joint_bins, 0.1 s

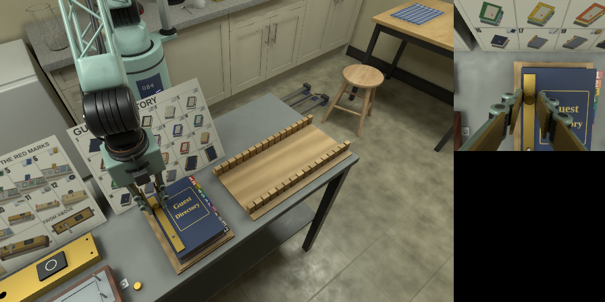R joints 19 47 90 0 43 169, 845 -273 949, 0 0 -100, 13 99 0, 29. Torso joints 155. Base. Camera 1310 -313 1618, -56 36 -74, 57 82 -4

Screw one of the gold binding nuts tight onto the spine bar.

128 128 128 128 128 98 42 128 128 128 128
